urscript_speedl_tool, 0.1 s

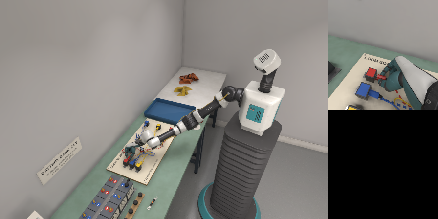R -263 1153 1016, -22 88 -43, -90 0 44, 2, tips 14 36 124, 16 60 125, 7 45 63, -11 43 56, -22 42 51. Base. Camera 1200, -1 58 81, 100 1 0

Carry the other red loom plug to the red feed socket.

speedl(in_tool([0.000, 0.000, 0.000, 0.05, -0.01, -0.02]), a=5)
rq_move(255)
set_thumb([0.000, 0.000, 0.000])
set_index([0.000, 0.000, 0.000])
set_middle([0.000, 0.000, 0.000])
set_ring([0.000, 0.000, 0.000])
set_little([0.000, 0.000, 0.000])
set_base([0.000, 0.000, 0.00])
